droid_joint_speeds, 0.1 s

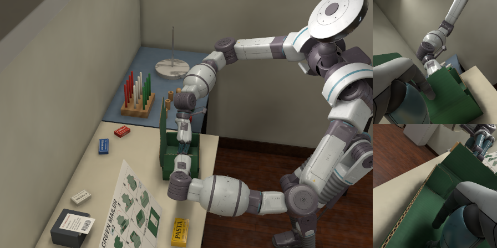R joints 87 44 -82 99 88 -41 -35, 701 -43 827, 12 10 -99, 19 97 12, 14, tips 21 34 153, 23 82 155, 9 55 93. L joints 70 38 -40 74 121 -83 -84, 740 172 915, -4 -53 -85, 16 83 -53, 35, tips 21 -20 153, 21 -96 154, 9 -54 93. Torso joints 466. Base. Camera 1009 1578 2243, -15 -79 -60, -99 17 3

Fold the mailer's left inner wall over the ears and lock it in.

[0.00, 0.00, 0.00, 0.01, 0.00, 0.00, 0.00, 0.82, 0.000, 0.000, 0.000, 0.000, 0.000, 0.000, 0.000, 0.000, 0.000, -0.04, -0.06, -0.02, 0.12, -0.07, 0.12, 0.09, 0.71, 0.000, 0.000, 0.000, 0.000, 0.000, 0.000, 0.000, 0.000, 0.000, 0.000, 0.000, 0.000, 0.00]
